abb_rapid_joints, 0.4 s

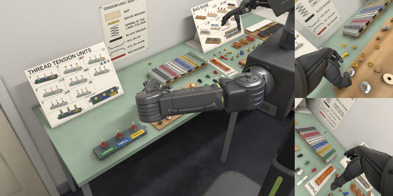R joints 35 91 -21 126 -103 71 -142, 442 -359 291, 0 0 -100, 100 0 0, 81, tips 13 -10 103, 18 89 104, 3 90 105, -11 90 102, -24 88 86. L joints 82 50 -110 101 55 -32 48, 535 157 55, -6 -12 -99, -91 42 0, 19, tips 14 -17 90, 14 -62 91, 5 -36 62, -9 -33 56, -18 -33 50. Torso joints 778. Base. Camera -157 873 933, 54 -53 -65, -72 -69 -4
T_ROB_R: MoveAbsJ [34.7,90.8,-20.5,126.0,-103.2,71.1,-141.9], vmax, fine, tool0;
T_ROB_R: g_MoveTo 80.6;
T_ROB_R: Set_thumb [12.5,-10.4,103.3];
T_ROB_R: Set_index [17.7,89.0,104.3];
T_ROB_R: Set_middle [3.3,89.6,105.3];
T_ROB_R: Set_ring [-10.5,89.9,102.2];
T_ROB_R: Set_little [-23.7,87.8,85.8];
T_ROB_L: MoveAbsJ [81.6,49.9,-110.0,101.1,55.4,-31.5,48.4], vmax, fine, tool0;
T_ROB_L: g_MoveTo 19.1;
T_ROB_L: Set_thumb [13.5,-17.3,90.0];
T_ROB_L: Set_index [13.9,-61.6,91.3];
T_ROB_L: Set_middle [5.4,-36.4,62.2];
T_ROB_L: Set_ring [-8.6,-33.2,55.5];
T_ROB_L: Set_little [-18.3,-32.8,50.1];
Set_torso [778.0];
Set_base [0.0,0.0,0.0];

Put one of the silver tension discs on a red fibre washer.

T_ROB_L: MoveAbsJ [80.0,49.4,-109.7,100.1,53.2,-31.0,49.7], vmax, fine, tool0;
T_ROB_L: g_MoveTo 18.9;
T_ROB_L: Set_thumb [13.6,-17.2,90.0];
T_ROB_L: Set_middle [5.5,-36.4,62.0];
T_ROB_L: Set_ring [-8.6,-33.1,54.7];
T_ROB_L: Set_little [-17.9,-33.3,49.8];
Set_base [0.1,0.0,0.0];
